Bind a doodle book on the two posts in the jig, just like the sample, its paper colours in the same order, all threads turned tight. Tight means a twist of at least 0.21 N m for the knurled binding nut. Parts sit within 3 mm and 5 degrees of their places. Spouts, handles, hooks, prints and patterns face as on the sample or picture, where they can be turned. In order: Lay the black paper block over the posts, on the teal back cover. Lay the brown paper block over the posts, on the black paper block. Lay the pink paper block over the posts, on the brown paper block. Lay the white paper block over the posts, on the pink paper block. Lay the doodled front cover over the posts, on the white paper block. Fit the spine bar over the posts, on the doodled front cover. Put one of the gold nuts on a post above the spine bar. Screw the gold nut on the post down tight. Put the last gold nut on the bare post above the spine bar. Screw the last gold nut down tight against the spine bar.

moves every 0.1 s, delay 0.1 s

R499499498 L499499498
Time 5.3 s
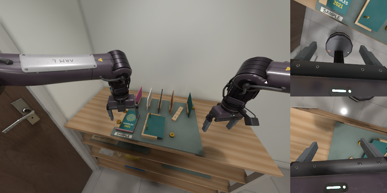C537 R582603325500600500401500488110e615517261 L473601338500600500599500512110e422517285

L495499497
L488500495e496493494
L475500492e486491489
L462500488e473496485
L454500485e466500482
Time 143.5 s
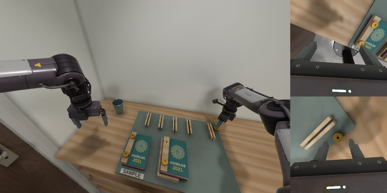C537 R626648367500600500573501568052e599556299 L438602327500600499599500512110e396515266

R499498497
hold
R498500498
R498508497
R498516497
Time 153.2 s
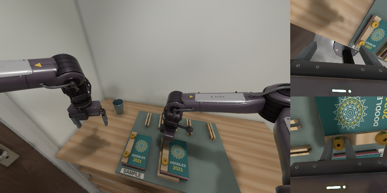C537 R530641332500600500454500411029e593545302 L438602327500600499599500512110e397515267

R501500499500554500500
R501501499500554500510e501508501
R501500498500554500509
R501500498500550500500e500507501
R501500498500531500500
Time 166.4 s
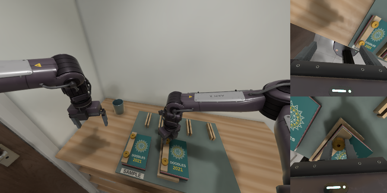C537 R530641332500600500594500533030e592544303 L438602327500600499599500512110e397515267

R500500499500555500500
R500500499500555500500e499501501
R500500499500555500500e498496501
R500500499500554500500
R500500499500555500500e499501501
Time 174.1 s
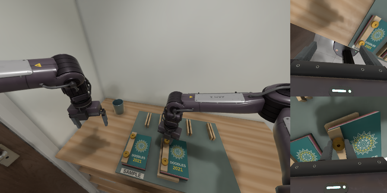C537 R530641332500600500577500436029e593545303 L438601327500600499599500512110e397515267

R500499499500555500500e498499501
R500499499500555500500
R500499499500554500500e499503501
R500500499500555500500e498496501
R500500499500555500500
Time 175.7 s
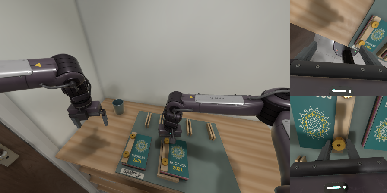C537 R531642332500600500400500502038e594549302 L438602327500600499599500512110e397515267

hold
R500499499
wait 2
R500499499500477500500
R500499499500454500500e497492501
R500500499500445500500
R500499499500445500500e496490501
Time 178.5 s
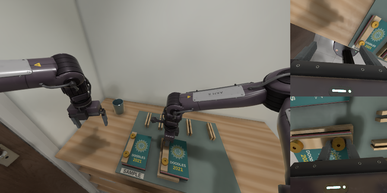C537 R531641332501600500501500600038e588535302 L438601327500600499599500512110e397515266

R500499499500446500500e499500501
R500499499500445500495e499501501
R500500498500445500500
R500500499500449500495
R500499499500468500500
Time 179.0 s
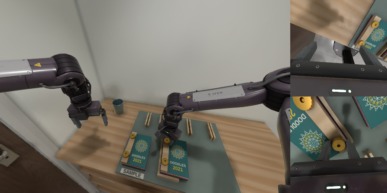C537 R530642332501600500416500554033e587533302 L438601327500600499599500512110e397515266

R500499499500489500495
hold
R501500499500500500495
R501499499500500500495
hold
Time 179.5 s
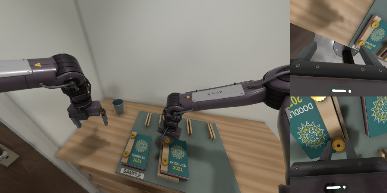C537 R531642332501600500411501545031e587533302 L438601327500600499599500512110e397515266

R501499499500500500495
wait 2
R501499499500523500504
R501499498500546500500
R500499499500554500500
R500499499500554500500e503510502
R500499499500554500500
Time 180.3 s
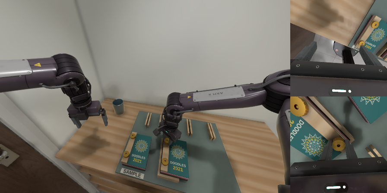C537 R530642331501600500456501590031e589537302 L438601327500600499599500512110e397515266

R500499499500554500500
R500499499500554500500
R500499499500555500500e502509501
R500499499500555500500
R500499499500554500500
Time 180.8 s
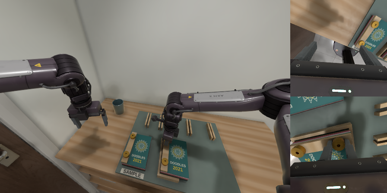C537 R530642331500600499554500584031e592543303 L438602327500600499599500512110e397515266

R500499499500554500500
R500499499500554500500e500507501
R500499499500554500500e498500501
R500499499500555500500e498498501
R500499499500554500500
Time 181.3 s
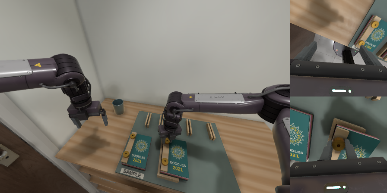C537 R530642332500600499600500497031e593545302 L438601327500600499599500512110e397515267

R500499499500554500500e499501501
R500499499500555500500e498498501
R500499499500554500500
R500499499500554500500e498500501
R500499499500555500500e498497501
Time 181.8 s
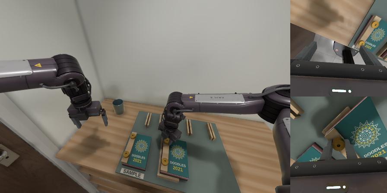C537 R530642332500600500549500413031e593546302 L438602327500600499599500512110e397515267

R500499499500555500500
R500499499500554500500e499500501
R500499499500554500500e498496501
R500499499500555500500
R500499499500555500500e499500501
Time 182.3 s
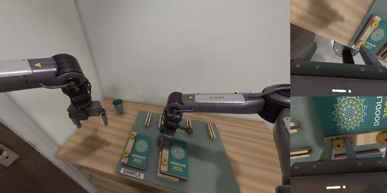C537 R530642332500600500451500413031e593546302 L438601327500600499599500512110e397515267

R501500499500555500500e498496501
R501500498500554500504
R501500498500551500500
R500500498500533500500
R500500499500512500504
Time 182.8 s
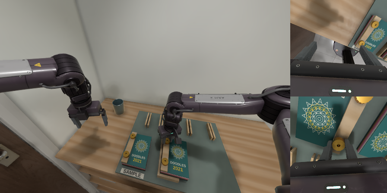C537 R531642331500600500401500490031e593548302 L438601327500600499599500512110e397515266

R500499499500503500500
hold
hold
hold
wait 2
R500499499500513500500
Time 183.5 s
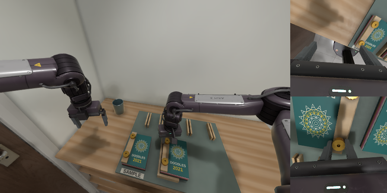C537 R531642331500600500400500494030e593548302 L438601327500600499599500512110e397515266

R500499499500523500500e499500501
R500500499500517500504
hold
hold
hold
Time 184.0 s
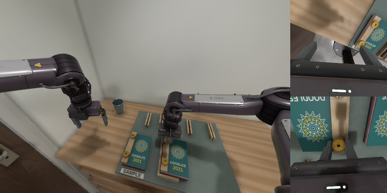C537 R531642332501600500401501516031e593548303 L438601327500600499599500512110e397515267

hold
hold
R500499499500500500510
R500499499500500500507
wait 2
R500500498500489500500
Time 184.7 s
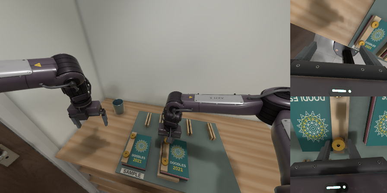C537 R531642332501600500401501516041e593548303 L438601327500600499599500512110e397515266

R500500498500468500500
R500499499501453500500
R500499499501449500500e496491501
R501499499500448500500
R500499499500448500500
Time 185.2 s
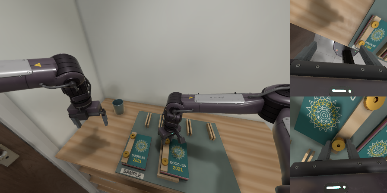C537 R531642332500600500420500439038e593545302 L438602327500600499599500512110e397515267

R500499499500448500500e495491501
R500500499500448500500
R500499499500460500500
R500499499500481500500
hold
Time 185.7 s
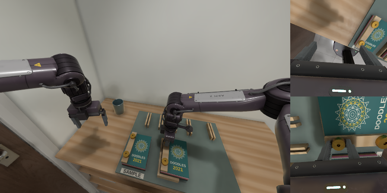C537 R530642332500600500484500401038e591541302 L438601327500600499599500512110e397515266

hold
R501499498500501500495
hold
R500500499500500500495
hold
hold
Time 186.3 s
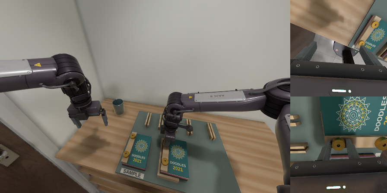C537 R530642332500600500484500401036e591541302 L438601327500600499599500512110e397515266

R500499499501500500495
hold
R501499499500500500495
hold
R501499499500500500504
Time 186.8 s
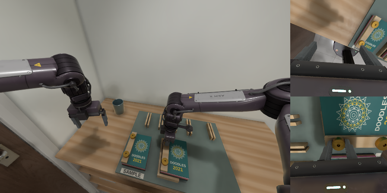C537 R531642332500600500484500401031e592541302 L438601327500600499599500512110e397515267

hold
hold
R501499499500515500500
R501499499500527500500e497503502
R500499499500520500500
hold
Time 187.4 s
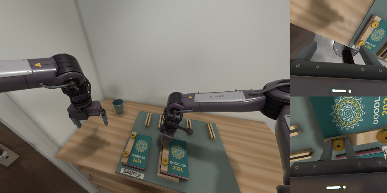C537 R531642331500600500459500409029e591542302 L438601327500600499599500512110e397515267

R499499499500501500504
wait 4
R500499499
hold
hold
R500499499500514500500
R500499499500526500500
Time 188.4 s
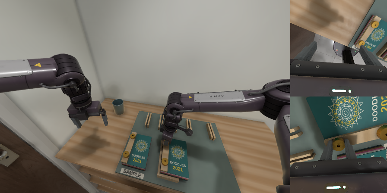C537 R530642332500600500452500412029e592543303 L438601327500600499599500512110e397515267

R500499499501520500500
R501499498500509500504
R501500499500503500500
hold
hold
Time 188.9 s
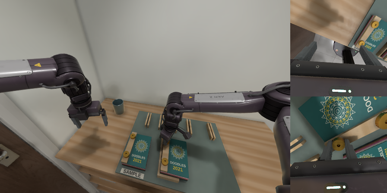C537 R531642332500600500437500422030e592544303 L438601327500600499599500512110e397515267

hold
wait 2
R500499499500517500490
R501499499500531500500e499503501
R501500499500524500490
R500500499500509500490
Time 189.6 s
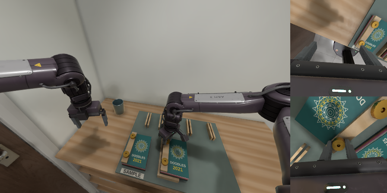C537 R531642332500600500418500443031e592545303 L438601327500600499599500512110e397515267

R500500499500502500490
hold
hold
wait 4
R500500499500509500500
R500500499500516500500
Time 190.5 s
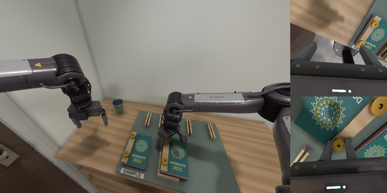C537 R530642332500600500414500449030e592545303 L438601327500600499599500512110e397515267

R501499499500512500500
hold
hold
R500499499501508500500
R500499499501515500500
